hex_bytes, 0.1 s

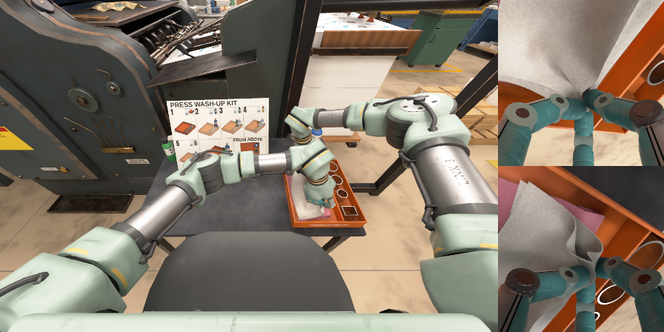R 255 529 473, 38 92 -1, 92 -38 2, 4, tips 0 0 141, 10 11 148, -10 11 148. L 255 525 297, 38 92 0, 45 -18 87, 3, tips 0 12 147, 2 -3 141, -12 -4 148. Base. Head 0 48. Camera 600, 0 75 66, 100 0 0

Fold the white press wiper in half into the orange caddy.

80380C8547F28067F5FAB8008008008008008008008008007F1809855800800800FEA800800800800800800800800800800800800800800
